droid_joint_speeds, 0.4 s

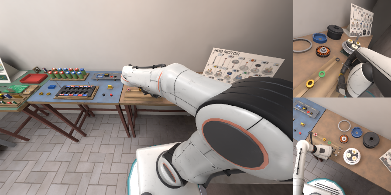R joints -25 -6 124 -66 81 110, 506 39 892, 26 3 -97, 11 -99 -1, 0, tips 25 51 155, 26 80 157, 9 62 90, -14 58 81, -31 58 73. Torso joints 352. Base. Head -9 49. Camera 18 145 1415, 65 -10 -75, -15 -99 0

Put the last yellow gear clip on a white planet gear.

[0.43, 0.00, -0.28, -0.07, 0.49, -0.18, 1.00, 0.000, 0.000, 0.000, 0.000, 0.000, 0.000, 0.000, 0.003, -0.002, -0.001, 0.007, -0.003, -0.001, 0.002, -0.003, 0.000, 0.000, 0.000, 0.000, 0.00, 0.00]
